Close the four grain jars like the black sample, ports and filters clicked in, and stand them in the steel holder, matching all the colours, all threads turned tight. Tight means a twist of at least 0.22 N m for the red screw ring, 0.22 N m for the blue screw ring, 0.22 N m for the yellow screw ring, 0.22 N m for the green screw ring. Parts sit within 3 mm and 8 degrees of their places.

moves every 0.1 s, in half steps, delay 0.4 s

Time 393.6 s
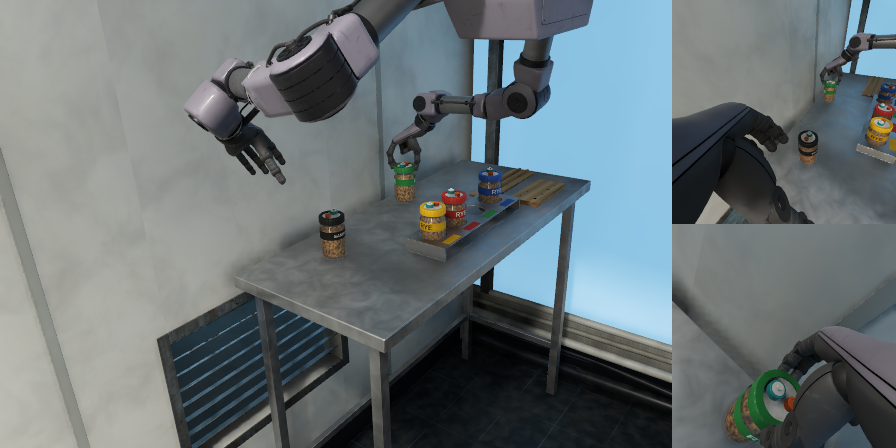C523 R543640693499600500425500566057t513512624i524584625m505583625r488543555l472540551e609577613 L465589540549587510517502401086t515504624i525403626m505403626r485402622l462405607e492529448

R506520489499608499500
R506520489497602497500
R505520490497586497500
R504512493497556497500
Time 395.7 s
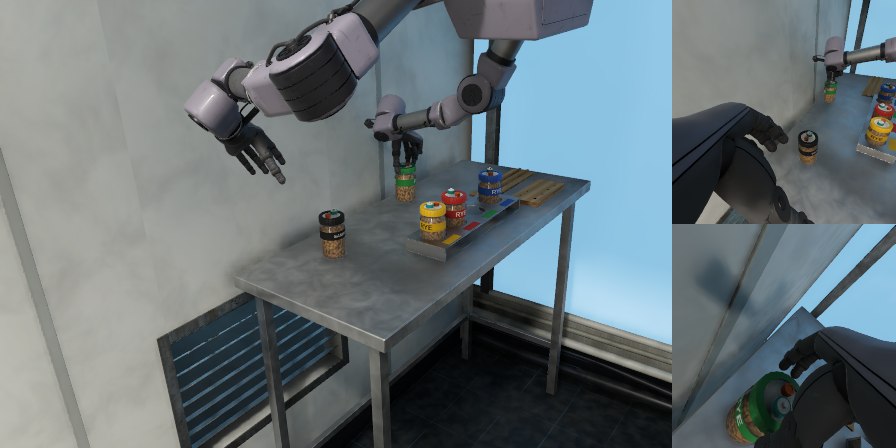C523 R542639693500600500543500590079t515501624i525594626m505594625r489540565l473537558e586572611 L465589540549587510517502401086t515504624i525403626m505403626r485402622l462405607e492529448

R501498501500392503500
R500500500499394501500
R500500500499390501500
R499500501500392503500
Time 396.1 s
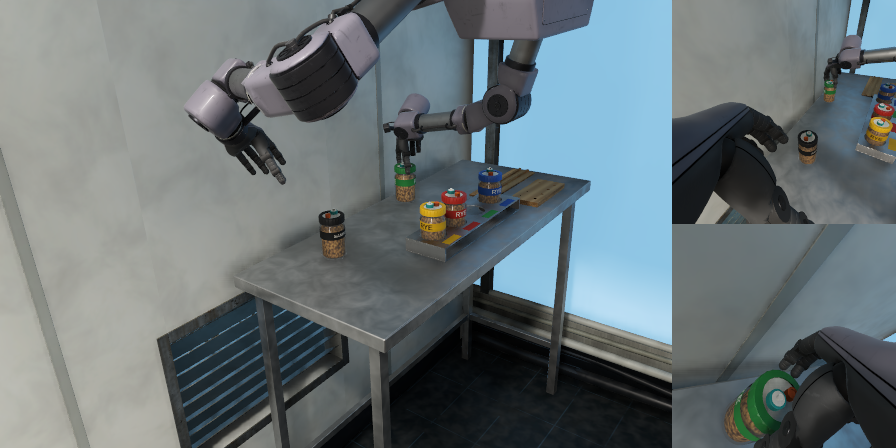C523 R543640693501600500473500596078t515500624i525593626m505593625r489540566l473537559e601577608 L465589540549587510517502401086t515504624i525403626m505403626r485402622l462405607e492529448

R499498501500392503500
R499498501499392501500
R499496501497392500500
R499498501497392500500t500501500m500499500
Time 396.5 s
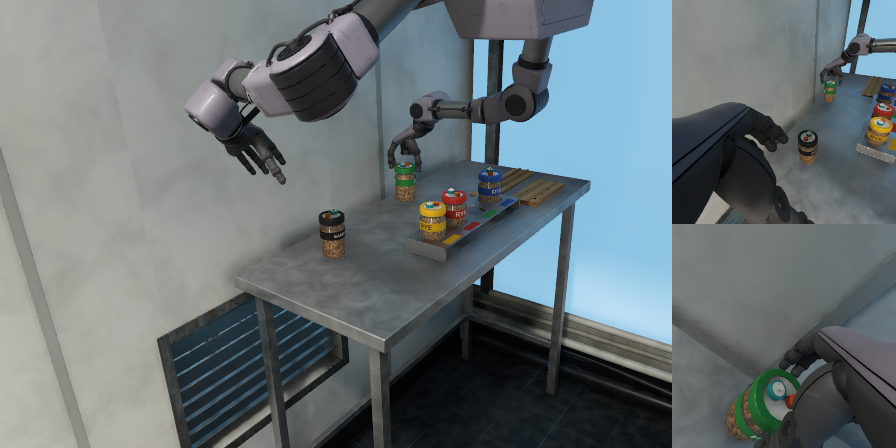C523 R543640693501600501413501549078t515500624i525593626m505593625r489540566l473537559e611576618 L465589540549587510517502401086t515504624i525403626m505403626r485402622l462405607e492529448

R499498501496402501500t500505500i500496500m500496500
R500498500496414501500m500495500
R499496499497444500500t500505500i500496500m500495500
R499498496497476500500t500505500i500495500m500495500
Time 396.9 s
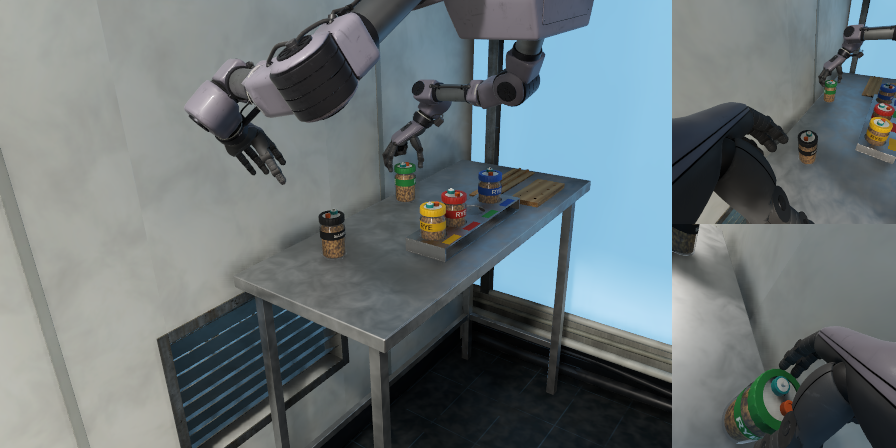C523 R543640693501600502403502475078t515500624i525593626m505593625r489540566l473537559e605568636 L465589540549587510517502401086t515504624i525403626m505403626r485402622l462405607e492529448

R502500496499494499500t500505500m500495500
Rt500505500i500495500m500495500
R499498501500500500500t500505500i500495500m500499500
Rt500499500
